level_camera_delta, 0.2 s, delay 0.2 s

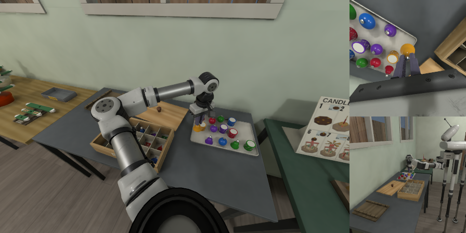R 124 445 414, -1 100 0, -89 -1 -45, 12. Base. Camera 581, 0 70 72, 100 0 0

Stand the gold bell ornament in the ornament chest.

R399489495499500499498 B500500500
